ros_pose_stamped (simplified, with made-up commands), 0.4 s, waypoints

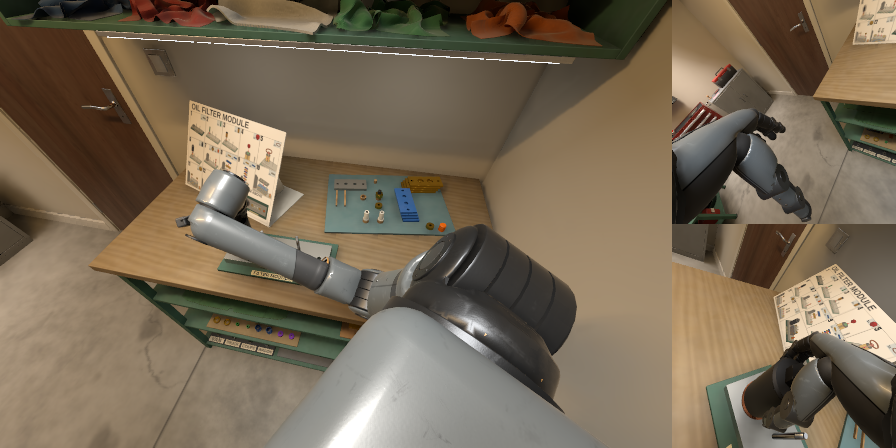R 594 -210 122, 0 0 -100, 92 -38 0, 73, tips 16 2 123, 28 91 125, 6 92 125, -13 40 63. L 542 272 254, 0 0 -100, -100 0 0, 96, tips 17 13 122, 29 -106 123, 6 -107 125, -18 -107 121. Base. Head -48 48. Camera 103 -59 624, 45 -50 -74, -74 -67 0
right_pose: {position: {x: 0.5940, y: -0.2102, z: 0.1220}, orientation: {x: 0.831, y: 0.556, z: -0.003, w: 0.001}}
right_gripper: {position: 0.0728}
right_thumb: {thumb_x: 0.0161, thumb_y: 0.0018, thumb_z: 0.1235}
right_index: {index_x: 0.0276, index_y: 0.0905, index_z: 0.1247}
right_middle: {middle_x: 0.0056, middle_y: 0.0915, middle_z: 0.1249}
right_ring: {ring_x: -0.0132, ring_y: 0.0404, ring_z: 0.0634}
left_pose: {position: {x: 0.5422, y: 0.2721, z: 0.2542}, orientation: {x: 0.707, y: -0.707, z: 0.000, w: 0.001}}
left_gripper: {position: 0.0960}
left_thumb: {thumb_x: 0.0169, thumb_y: 0.0127, thumb_z: 0.1219}
left_index: {index_x: 0.0291, index_y: -0.1060, index_z: 0.1235}
left_middle: {middle_x: 0.0056, middle_y: -0.1069, middle_z: 0.1246}
left_ring: {ring_x: -0.0180, ring_y: -0.1070, ring_z: 0.1210}
base: {forward: 0.0000, left: 0.0000, turn_left: 0.000}
head: {pan: -0.839, tilt: 0.839}

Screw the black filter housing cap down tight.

right_pose: {position: {x: 0.5924, y: -0.2098, z: 0.1227}, orientation: {x: 0.504, y: 0.863, z: 0.001, w: -0.001}}
right_gripper: {position: 0.0722}
right_thumb: {thumb_x: 0.0164, thumb_y: 0.0025, thumb_z: 0.1235}
right_index: {index_x: 0.0279, index_y: 0.0907, index_z: 0.1247}
right_middle: {middle_x: 0.0056, middle_y: 0.0918, middle_z: 0.1248}
right_ring: {ring_x: -0.0132, ring_y: 0.0405, ring_z: 0.0663}
left_pose: {position: {x: 0.5420, y: 0.2724, z: 0.2541}, orientation: {x: 0.707, y: -0.707, z: 0.000, w: 0.000}}
